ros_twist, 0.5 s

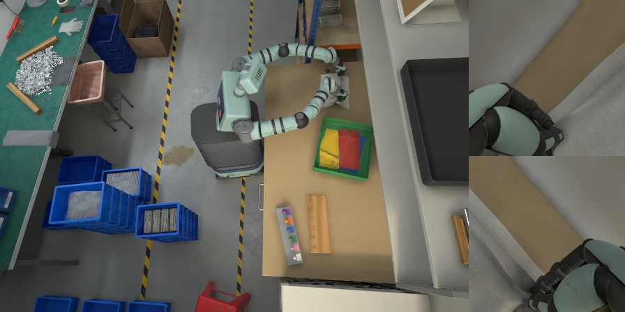R 739 -23 45, 0 -1 -100, 99 -16 0, 0, tips 13 31 104, 18 39 105, 3 37 104. L 775 157 46, 0 1 -100, -99 16 0, 0, tips 18 -40 102, 15 -50 104, 4 -33 102. Base. Camera 196 -943 1592, -9 37 -92, 99 -8 -13

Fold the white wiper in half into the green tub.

right_twist: {linear: {x: -0.004, y: 0.001, z: 0.028}, angular: {x: 0.00, y: 0.00, z: 0.00}}
right_gripper: {position: 0.000}
right_thumb: {thumb_x: 0.000, thumb_y: 0.000, thumb_z: 0.000}
right_index: {index_x: 0.000, index_y: 0.000, index_z: 0.000}
right_middle: {middle_x: 0.000, middle_y: 0.000, middle_z: 0.000}
left_twist: {linear: {x: -0.003, y: 0.002, z: 0.029}, angular: {x: 0.00, y: 0.00, z: 0.00}}
left_gripper: {position: 0.000}
left_thumb: {thumb_x: 0.000, thumb_y: 0.000, thumb_z: 0.000}
left_index: {index_x: 0.000, index_y: 0.000, index_z: 0.000}
left_middle: {middle_x: 0.000, middle_y: 0.000, middle_z: 0.000}
cmd_vel: {linear: {x: 0.000, y: 0.000}, angular: {z: 0.000}}
